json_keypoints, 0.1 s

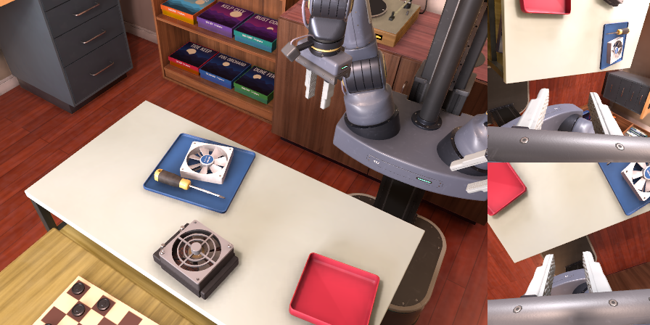R 410 -202 364, -1 0 -100, -36 -93 0, 35. L 419 128 304, 0 -67 -74, 0 -74 67, 50. Base. Camera 1164 60 963, -60 -36 -72, -51 86 0
{"right": {"points": [411.2, -202.9, 483.9, 419.8, -176.5, 363.9, 400.1, -228.3, 363.9]}, "left": {"points": [419.5, 208.8, 392.6, 419.1, 102.1, 327.3, 418.8, 154.2, 280.1]}, "base": [0.0, 0.0, 0.000]}

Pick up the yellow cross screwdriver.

{"right": {"points": [428.9, -254.5, 443.3, 443.1, -230.4, 323.4, 415.1, -278.2, 323.3]}, "left": {"points": [420.0, 212.5, 377.0, 420.2, 100.7, 321.1, 420.3, 148.5, 269.6]}, "base": [0.0, 0.2, 0.000]}
